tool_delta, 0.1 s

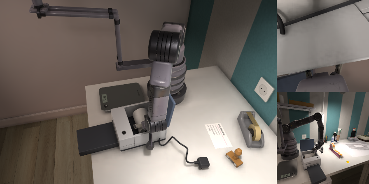R 24 741 569, -18 79 59, -96 -1 -29, 67. Camera 1525, 0 69 72, 100 0 0

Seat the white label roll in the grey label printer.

R500500500501501500512
